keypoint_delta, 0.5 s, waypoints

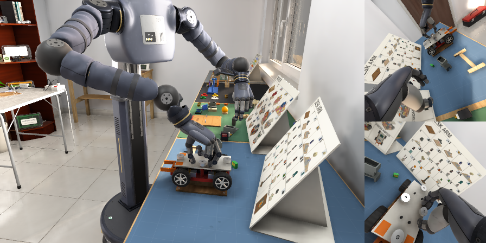R 59 361 672, -1 100 0, 99 1 -13, 37, tips 15 21 124, 24 73 125, 6 73 125, -10 40 65, -22 39 59. L 232 321 988, 0 100 0, 7 0 100, 37, tips 14 -20 125, 23 -73 125, 7 -73 125, -10 -40 66, -21 -39 59. Base. Camera 1216, 0 33 94, 100 0 0

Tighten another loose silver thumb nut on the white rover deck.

R500499497511501469492501531t500500500m500500500r500500501l500500500 L500500500500500505500500496t500500500r500500500l500500500 B500500500
